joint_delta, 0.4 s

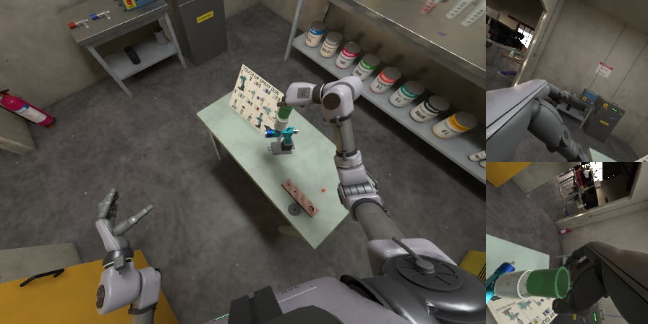R joints 24 30 107 57 -80 -66, 599 -335 427, 56 -11 -82, 30 95 8, 36, tips 15 11 124, 24 80 125, 5 44 67, -12 42 59, -27 39 54. L joints -40 23 139 -36 -25 121, 383 286 451, 78 -52 -36, -61 -76 -22, 96, tips 15 12 123, 26 -105 124, 5 -106 125, -16 -106 122, -40 -102 103. Torso joints 711. Base. Head -18 69. Camera 213 -17 958, 34 -11 -93, -31 -95 0

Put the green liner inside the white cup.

R491491501479501491485t501506500i500495500m500500501r500500500l500500500 B500500500 E500500
